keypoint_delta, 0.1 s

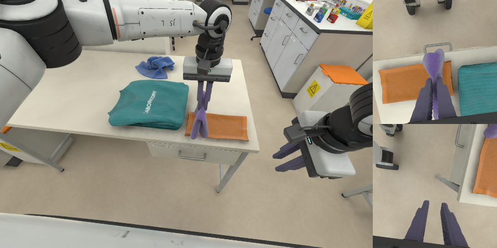R 268 393 172, 1 99 14, 9 -14 99, 26. L 57 363 370, 0 100 0, -100 0 9, 10. Base. Head 6 52. Camera 1365, 0 78 62, 100 0 0

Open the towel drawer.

L500500500504500500496500501 B500500500
